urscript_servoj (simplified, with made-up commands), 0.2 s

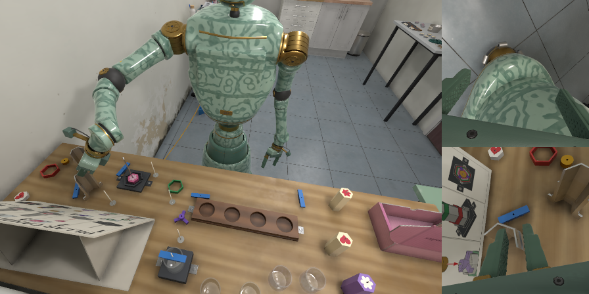R joints 74 40 -71 75 77 -125 -33, 599 -419 954, 17 -62 -77, -96 -26 0, 20. L joints -27 3 16 49 109 -30 124, 39 289 473, 39 -18 -90, 61 -68 40, 110. Torso joints 336. Base. Camera 931 103 1522, -68 -11 -72, -18 98 3
right: servoj([1.2992, 0.6964, -1.2398, 1.3104, 1.3519, -2.1769, -0.5682])
right: rq_move(209)
left: servoj([-0.4628, 0.0446, 0.2769, 0.8505, 1.9024, -0.5175, 2.1597])
left: rq_move(0)
set_torso([0.336])
set_base([0.000, 0.000, 0.0000])

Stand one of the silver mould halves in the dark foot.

right: servoj([1.2978, 0.6975, -1.2404, 1.3144, 1.3540, -2.1800, -0.5638])
right: rq_move(255)
